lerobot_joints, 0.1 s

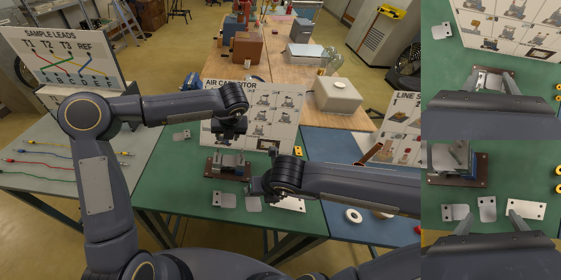R joints 39 27 80 132 117 -60 69, 347 -116 84, 30 4 -95, 14 -99 0, 80. L joints 2 44 58 89 113 -80 72, 505 15 165, 35 3 -94, 8 -100 0, 54. Torso joints 496. Base. Camera 51 11 629, 68 10 -73, 14 -99 0
{"right_j1.pos": 39.2, "right_j2.pos": 26.7, "right_j3.pos": 79.6, "right_j4.pos": 131.9, "right_j5.pos": 116.8, "right_j6.pos": -60.0, "right_j7.pos": 69.3, "right_grip.pos": 73, "left_j1.pos": 1.9, "left_j2.pos": 44.1, "left_j3.pos": 57.7, "left_j4.pos": 89.2, "left_j5.pos": 112.7, "left_j6.pos": -80.0, "left_j7.pos": 72.0, "left_grip.pos": 49, "t1.pos": 495.7, "forward.pos": 0.0, "left.pos": 0.0, "turn_left.pos": 0.0}

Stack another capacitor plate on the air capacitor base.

{"right_j1.pos": 30.6, "right_j2.pos": 31.0, "right_j3.pos": 70.6, "right_j4.pos": 130.6, "right_j5.pos": 111.2, "right_j6.pos": -59.2, "right_j7.pos": 73.8, "right_grip.pos": 73, "left_j1.pos": 7.5, "left_j2.pos": 42.6, "left_j3.pos": 57.1, "left_j4.pos": 88.4, "left_j5.pos": 112.2, "left_j6.pos": -78.6, "left_j7.pos": 69.0, "left_grip.pos": 49, "t1.pos": 495.9, "forward.pos": 0.0, "left.pos": 0.0, "turn_left.pos": 0.0}
